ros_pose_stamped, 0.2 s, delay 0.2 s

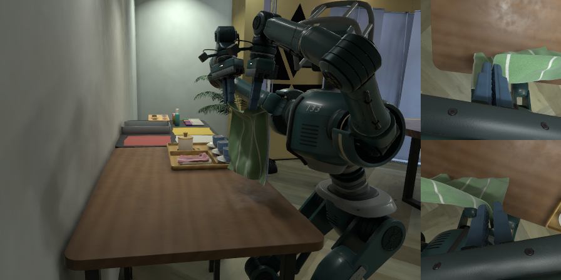R 332 -98 1098, 0 26 -97, 36 -90 -24, 9. L 330 91 1098, 13 -3 -99, -17 -98 0, 2. Base. Camera 679 899 1185, -27 -94 -21, -96 27 2
right_pose: {position: {x: 0.3325, y: -0.0976, z: 1.0983}, orientation: {x: -0.975, y: -0.181, z: -0.022, w: 0.129}}
right_gripper: {position: 0.0087}
left_pose: {position: {x: 0.3302, y: 0.0909, z: 1.0984}, orientation: {x: 0.994, y: -0.086, z: 0.067, w: 0.007}}
left_gripper: {position: 0.0021}
base: {forward: 0.0000, left: 0.0000, turn_left: 0.000}

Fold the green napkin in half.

right_pose: {position: {x: 0.3311, y: -0.0985, z: 1.0988}, orientation: {x: -0.975, y: -0.181, z: -0.023, w: 0.130}}
right_gripper: {position: 0.0048}
left_pose: {position: {x: 0.3292, y: 0.0901, z: 1.0993}, orientation: {x: 0.994, y: -0.086, z: 0.068, w: 0.006}}
left_gripper: {position: 0.0000}
base: {forward: -0.0638, left: -0.0377, turn_left: -0.056}
